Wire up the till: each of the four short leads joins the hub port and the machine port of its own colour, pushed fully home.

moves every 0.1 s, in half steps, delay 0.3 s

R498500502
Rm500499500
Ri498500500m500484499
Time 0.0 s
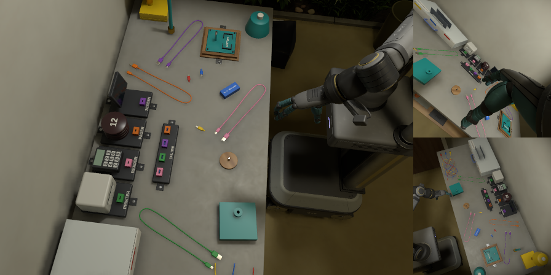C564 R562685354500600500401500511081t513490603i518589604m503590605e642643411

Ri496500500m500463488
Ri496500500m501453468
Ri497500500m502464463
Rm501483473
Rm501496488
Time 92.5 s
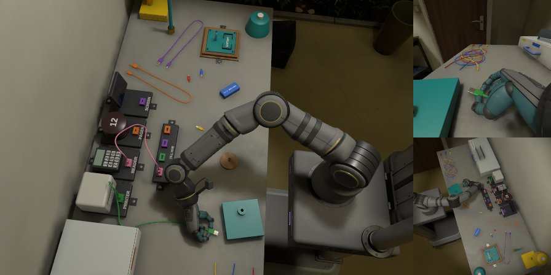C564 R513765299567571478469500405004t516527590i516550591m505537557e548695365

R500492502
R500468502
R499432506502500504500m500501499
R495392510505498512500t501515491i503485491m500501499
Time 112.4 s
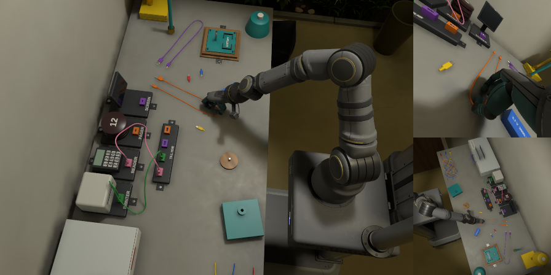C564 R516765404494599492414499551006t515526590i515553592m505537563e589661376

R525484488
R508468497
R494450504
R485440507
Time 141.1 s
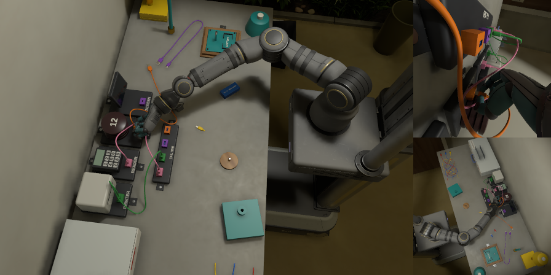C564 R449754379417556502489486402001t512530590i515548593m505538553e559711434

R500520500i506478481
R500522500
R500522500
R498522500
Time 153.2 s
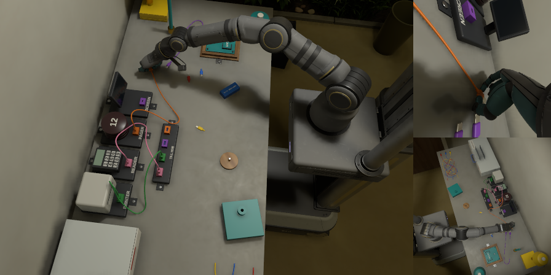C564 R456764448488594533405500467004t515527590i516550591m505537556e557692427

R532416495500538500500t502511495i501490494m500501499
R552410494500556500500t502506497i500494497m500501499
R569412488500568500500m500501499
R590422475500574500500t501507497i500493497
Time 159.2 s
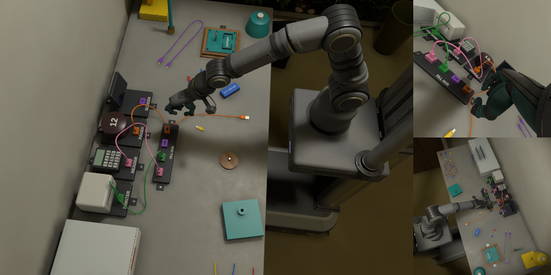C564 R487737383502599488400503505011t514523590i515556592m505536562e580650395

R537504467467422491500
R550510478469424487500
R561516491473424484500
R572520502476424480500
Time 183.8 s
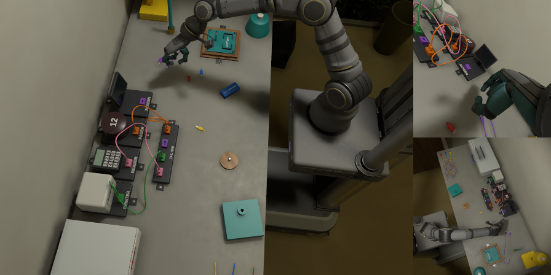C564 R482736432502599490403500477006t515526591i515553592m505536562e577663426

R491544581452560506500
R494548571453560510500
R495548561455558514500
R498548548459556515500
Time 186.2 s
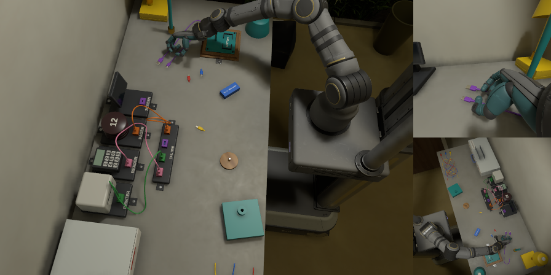C564 R478756459459571442418500558006t515526591i515553592m505536562e582686447

R479516466502494500500
R477520464502494500500
R477524470500494500500
R480530474500494500500
R487530483
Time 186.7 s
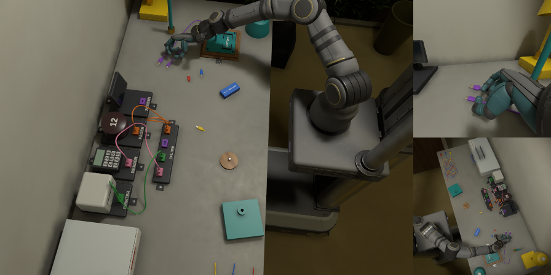C564 R477757457460571442418500557006t515526591i515553592m505536562e581687447

R493528491
R498522496
R498516498
hold
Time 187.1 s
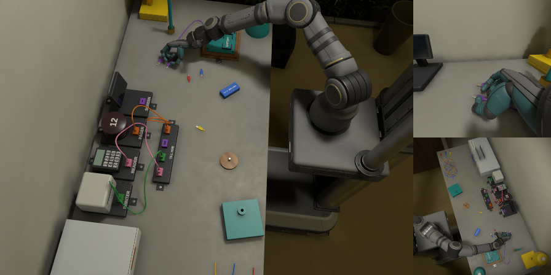C564 R473762452462571441416500554006t515526591i515553592m505536562e578690447

hold
hold
hold
Rm500501502
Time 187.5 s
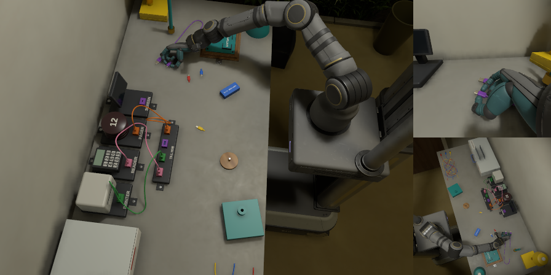C564 R473764452462571441416500554006t515526591i515553592m505536561e577692447

hold
R500506500t499499500
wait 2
Rt500504500i501495500
Rm500500501
hold
R500506498t500499500i500499500
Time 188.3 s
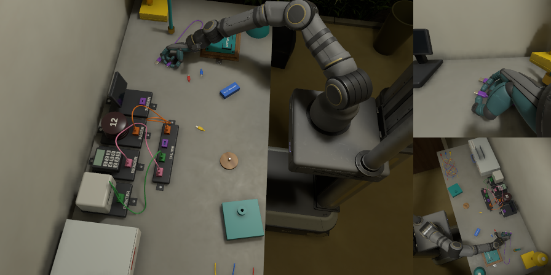C564 R473764452462571441416500554006t515526590i515553592m505536561e577692447

Rt500505497i501493496m499500500
Rt501512493i502487492m500500498
Rt502517489i504483488m500500497
Rt502518489i503483488
Rm500500497
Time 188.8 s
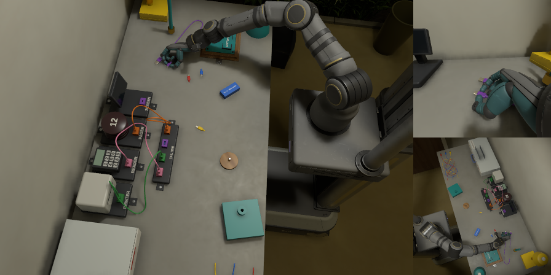C564 R473764452462571441416500554002t515528591i516550592m506536561e577692447

hold
Rm500500497
hold
hold
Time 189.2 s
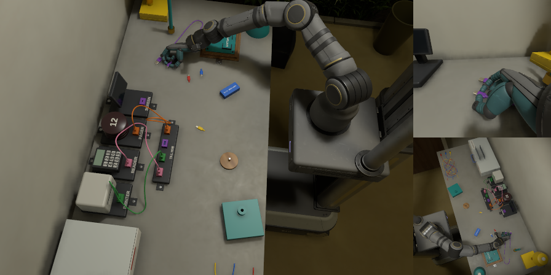C564 R473765452462571441416500554001t516529590i516549591m505536558e577693447

R500480498m500500498
R500450496500496500500
R503408488508486495500
R508376477515472491500t501514492i503486491m500501499
R521362458525458486500t500510495i502490494m500501499
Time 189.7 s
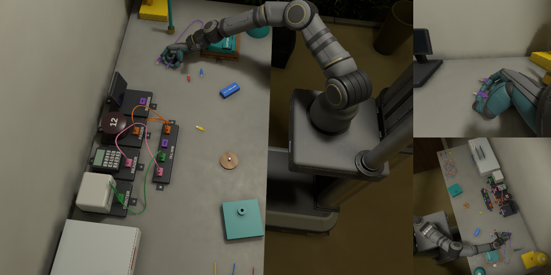C564 R473765452462571441416500554001t516529590i516549591m505536555e577692447

R532362445533446485500t500509495i502491495
R541372436539440485500t500511494i501489493
R545384436541436487500t501512493i500487492
R541398436541434489500t502514492i499486491
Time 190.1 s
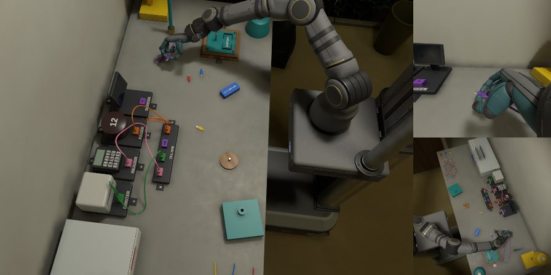C564 R474749449471576442410499544001t516529590i516549592m505537553e577680441

R535410441541432491500t503516491i497485490
R526422446544432492500t504518489i502483488
R518434450544432496500
R510446455544434498500
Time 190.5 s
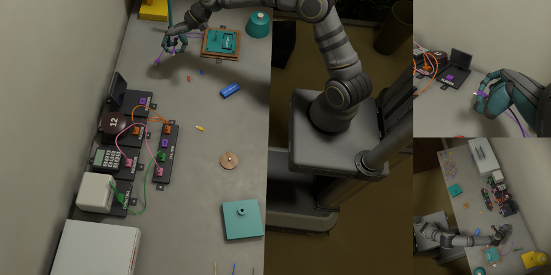C564 R481731439494588454401500513001t514529590i517548592m505538553e578666432

R505456459542434503500
R495468462543434505500t501514492i503486491
R487478465541434509500t501509495i502490494m500501499
R479488466541434511500t501508496i502492495
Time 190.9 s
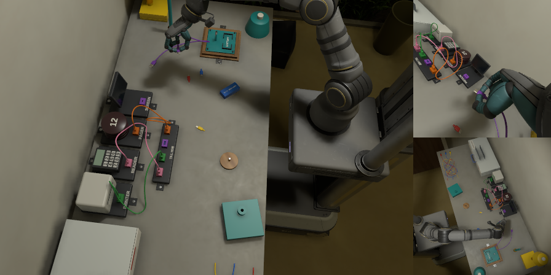C564 R485720432509597476403504477001t516530590i515548592m505538553e578662425

R471498466541434515500
R461510465540434519500
R453522466540434521500
R447534466538434525500
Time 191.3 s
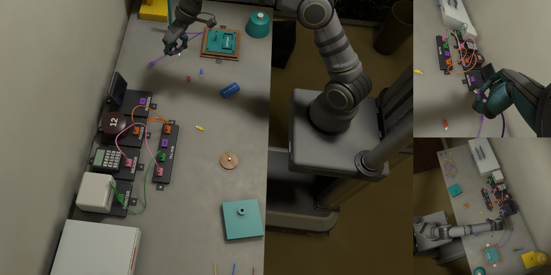C564 R484716427510600502416509446001t516529590i515548592m505538552e575662422

R441542465536436527500
R432554459533436531500t501510494i501490494m500499501
R424564454529436536500t501512493i501488493
R419578446525436538500t501510494i501490494
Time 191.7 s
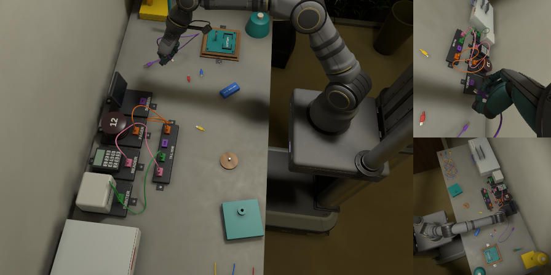C564 R478718423497597522435515425002t516529590i517548592m505539552e570664420

R419586442522436542500t501512494i500488493
R429596446518438543500t502514492i500487491
R442598455513442541500t503516491i498485490
R459594469509458531500t503517490i501484489
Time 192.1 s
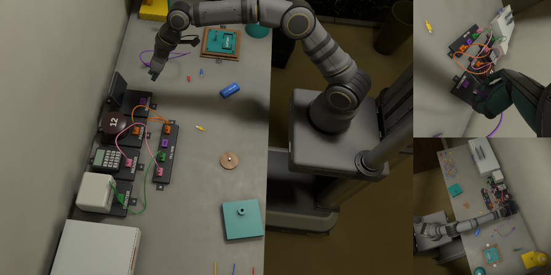C564 R465727416468589533465522409001t516529590i519548592m505538553e564671420

R474582482506474520500t503518489i504484489
R485558491t502516490i503485490
Rt501512493i502489493m500501499
Rt500509496i502491496
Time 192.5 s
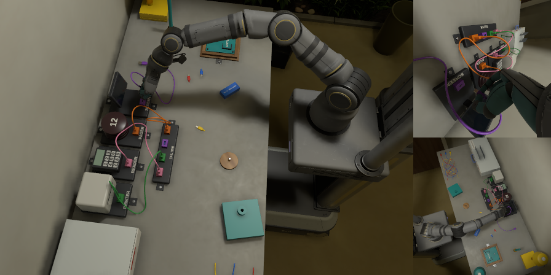C564 R454742408441576526489525404001t516529590i515548591m505538553e558682423

hold
Rt500509496i499491495
Rm500499501
hold
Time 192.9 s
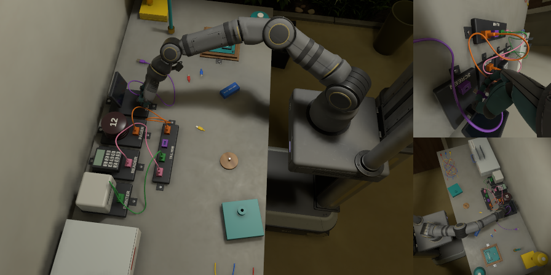C564 R452749407437574524493525404002t516529590i518548592m505538552e557686423

hold
hold
hold
hold
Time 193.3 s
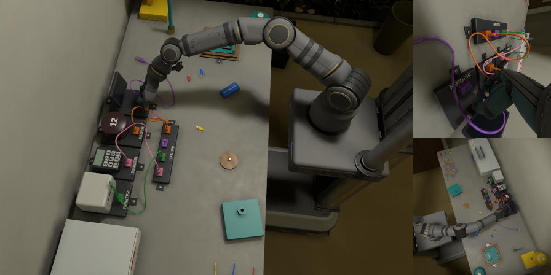C564 R452749407437574524493525404001t515529591i515548592m505538552e557686423

R502498502
hold
hold
R500498502
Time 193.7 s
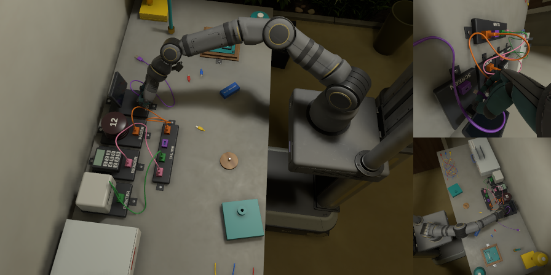C564 R452749407437574524493525404001t515529591i515548592m505537553e557686423

hold
hold
hold
R500506500500494506500
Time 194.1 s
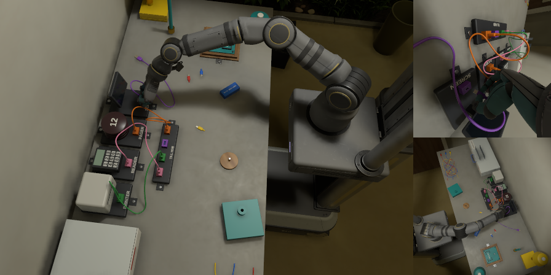C564 R452749407437574524493525404001t515529591i515548592m505537553e557686424

R500514500503488512500
R500520502503482518500
R500522502503482518500
R500516500503486514500
hold
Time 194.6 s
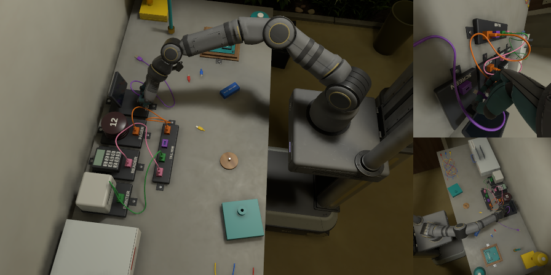C564 R452750407435572523495526404001t515529591i515548592m505537553e557687425

R500502500500496504500
hold
R500500502
hold
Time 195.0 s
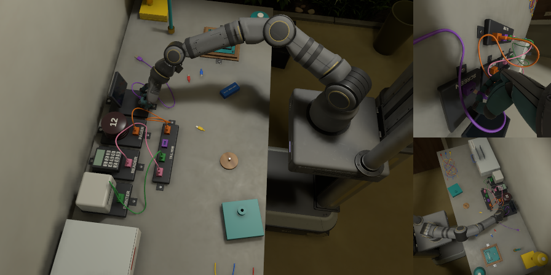C564 R452752407427566518501527404001t515529591i515548592m505537553e558690428

hold
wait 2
R500504500500498498500
R500506500
R500508500500496498500
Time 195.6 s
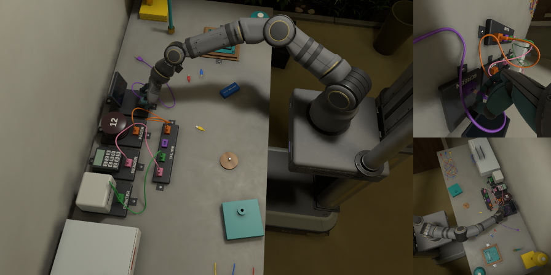C564 R451753407427566518501527404001t515529591i515548592m505537553e558690428

R500506500500498498500
R500504500
R498502500
R498502500500500502500
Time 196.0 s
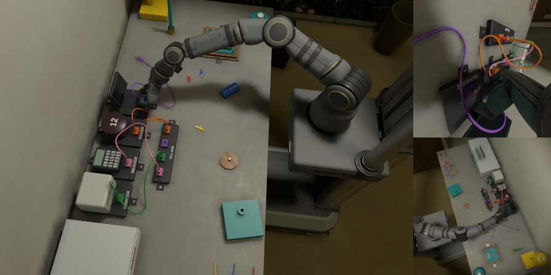C564 R451754407427566517503527404001t515529591i515548592m505537553e558691428

R498502500500500506500
R502500500501498514500
R504500498499498518500
R504500498497498518500
